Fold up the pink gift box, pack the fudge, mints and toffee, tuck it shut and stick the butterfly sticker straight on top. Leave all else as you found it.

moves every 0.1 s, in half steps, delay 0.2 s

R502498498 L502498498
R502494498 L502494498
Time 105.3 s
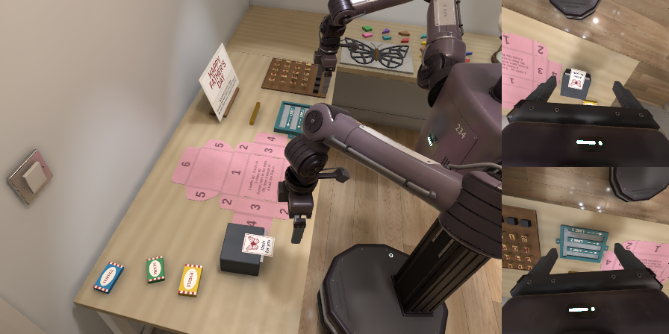C548 R567685524500600500501500400110e638592518 L526674363500600500501500400110e576590309

R504482498e496484500 L504482498e496484502
R504464498e496466502 L504468498e496468502
R504452498e496458502 L504454498e498456504
R504446498e496456500 L504446498e501454506
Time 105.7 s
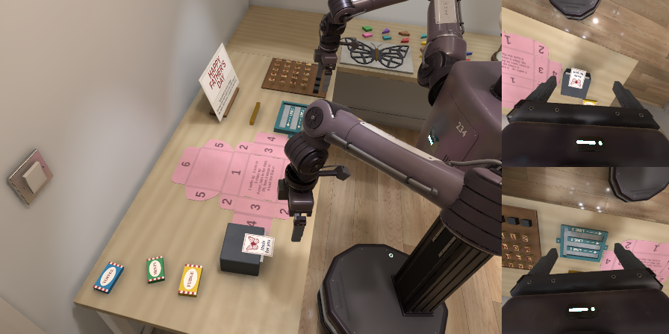C548 R567681524500600500501500400110e639588517 L526670363500600500501500400110e576586309

R502448500e496458500 L502450498e498458504
R502454498e494460501 L502456498e496460504
R502460498e494462503 L502460498e496460504
R502458498e494462503 L502458498e496460504
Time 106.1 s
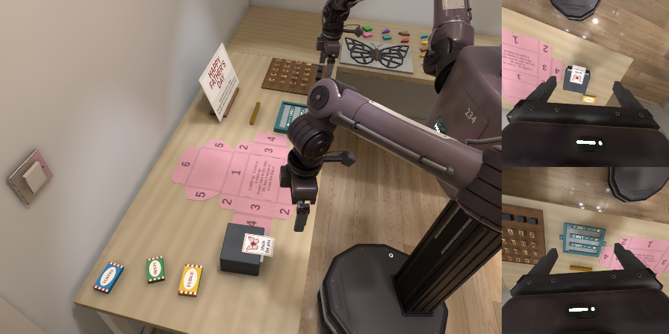C548 R567670524500600500501500400110e639578517 L526659362500600500501500400110e576576309

R502458498e494462503 L502460500e496460504
R504466498e492464503 L504468500e494464503
R504484498e493478505 L504484498e494478503
hold
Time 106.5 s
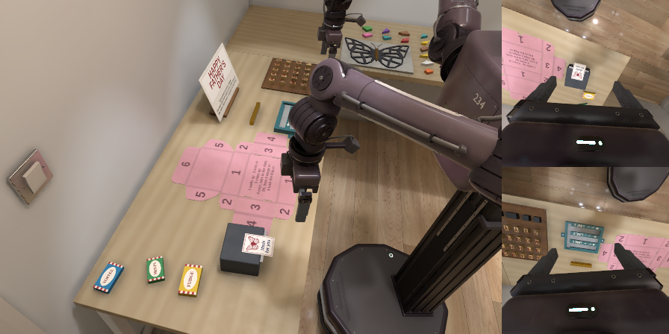C548 R567662524500600500501500400110e639570517 L526651363500600500501500400110e576567309

hold
hold
hold
hold
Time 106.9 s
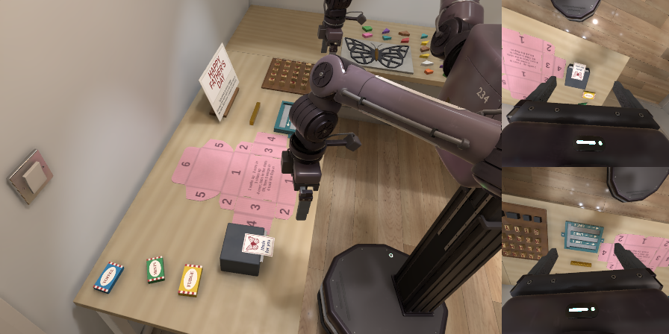C548 R567662524500600500501500400110e638569518 L526651363500600500501500400110e576566309

B503495495
B511484483
B520471469
B526461459
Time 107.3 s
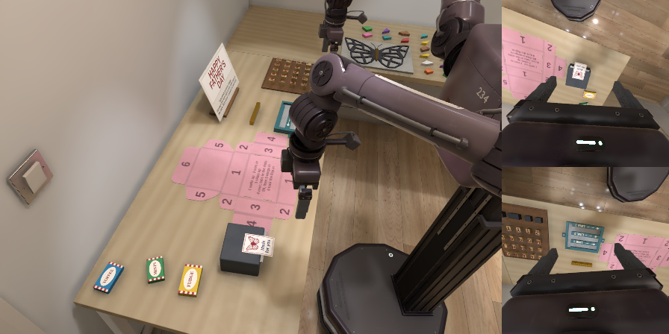C548 R569661527500600500499500400110e639569521 L524650366500600501499501400110e572566313

B528457455
B528457456
B524464462
B516475473
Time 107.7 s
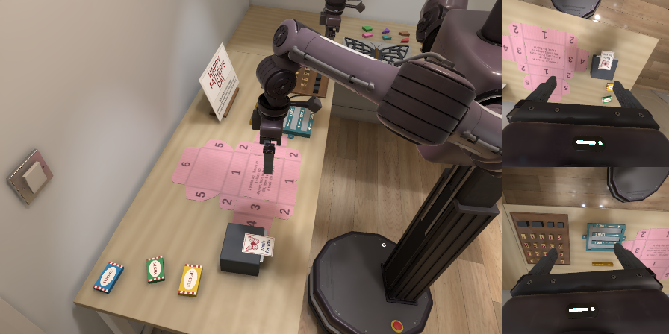C548 R573663558501600499485499401110e644569539 L508651405501600499485499401110e550566343

B506489487
hold
hold
hold
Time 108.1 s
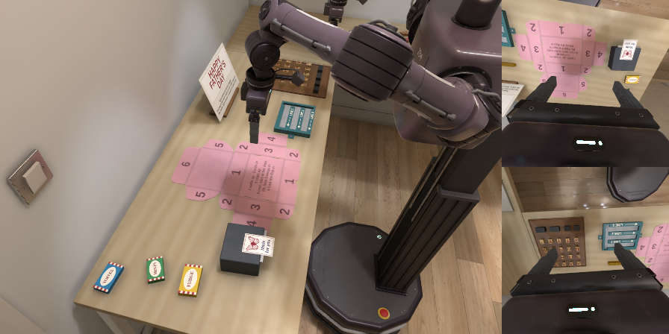C548 R579662567500600499480499402110e648568546 L505650418500600500480500402110e544566353

hold
hold
hold
hold
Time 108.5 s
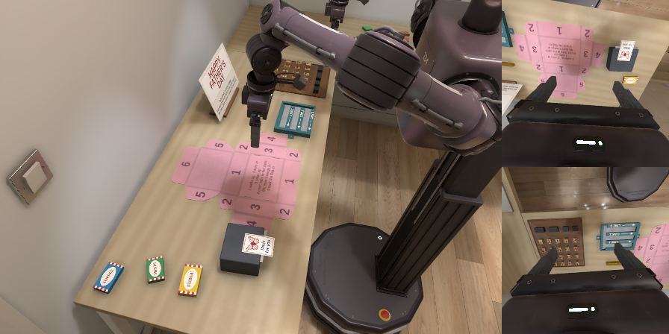C548 R578662567500600499480499402110e647569546 L505651417500600500480500402110e543566354

hold
hold
R476512452492494519486 L500526502502522502491
R449528411484490538473 L499552510502544502483
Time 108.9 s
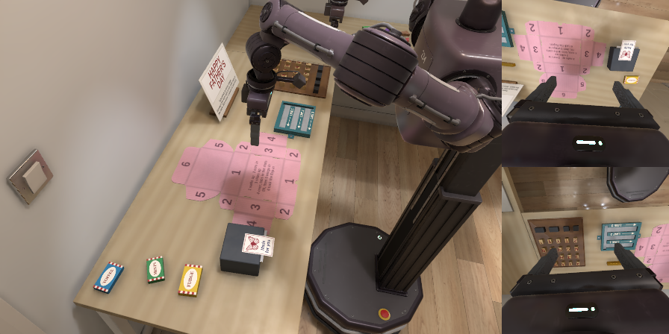C548 R579662566500600500480500402110e647569546 L505650417500600500480500402110e543566354

R440528396481488544500 L499560510502550502500
R441526392481488544460 L499558508502550502478
R443524392483486542460 L499558506502552502500e488516516
R448524395485484540460 L499558506504550502491e488516516
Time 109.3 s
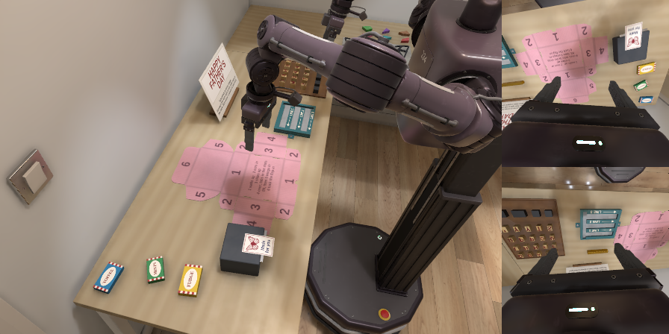C548 R566668546471595486492482402099e658576545 L505663420499600502447501415084e540571355

R454526401490478531500 L499558508504550502500e487518514
R461530406497472523482 L499560508504550504491e486524516
R468532413504466514500 L497560508502550504500e481538510
R476534418511462505477 L499558508502550502492e481542510
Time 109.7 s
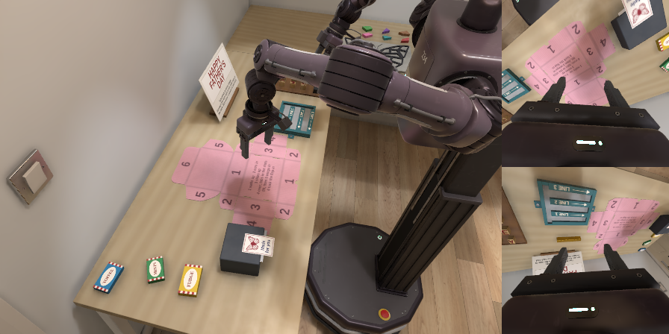C548 R556674524453584472513475404070e656582549 L504676422499600505418502442066e538575358

R483536421518458496500 L499558508504550502500e484538514
R487536427521456492493 L499558506504550502491e485540510
R490536431523454491500 L501558508504552502500e485544510
R490538431525452491495 L501558508502552504491e485548514
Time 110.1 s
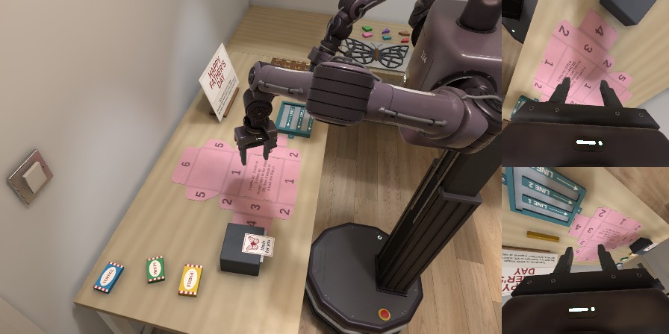C548 R551683507464588468543485411041e642599557 L503690424500600507403502477049e534584360

R488536431525454491500 L501558508502550504500e488542518
R488536431525454489494e374606472 L501554508502546502500e492538521
R490536429525452489500e369572463 L500532504502528502500e495526513
R490534429525452491495e364532455
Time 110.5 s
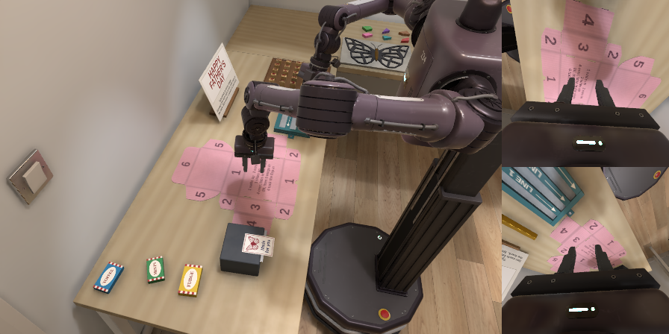C548 R548692490483596477575497433030e618625555 L503704427502600508402500518040e531593364

R490534431525454491500e363494451
R488534435525454491494e367474443 L504496496500500500500
R489530443521460492500e384470437
R490526453517466492500e408474440
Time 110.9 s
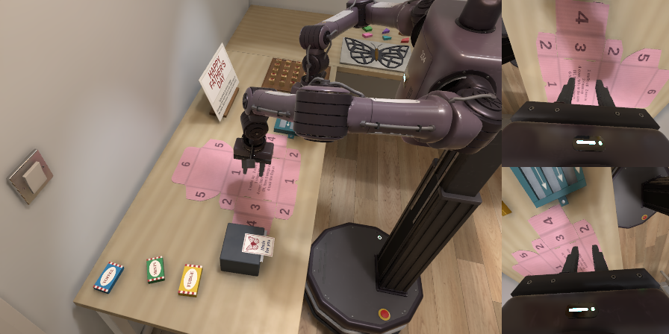C548 R545700476496600492593501464019e589626545 L503704426502600508402500520040e531594364

R494518466513474494500e433482447
R497510478508484497500e460488464
R501504488504492500500
hold
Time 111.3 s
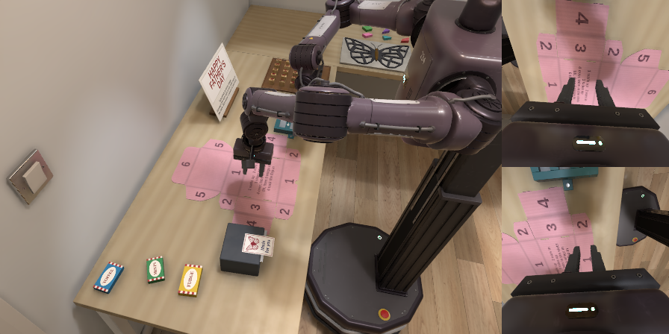C548 R543704469500600500598500480019e574622534 L503704426502600509402500520040e531594364

R504498500
hold
L502500500
hold
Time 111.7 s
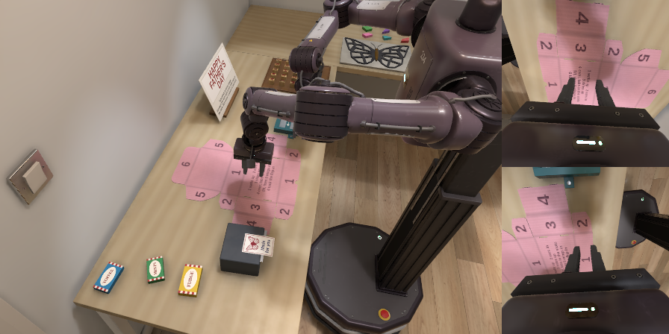C548 R543704469500600500598500481019e573621533 L503704426502600508402500520040e531594364

hold
R504498500 L504498500
hold
hold
hold
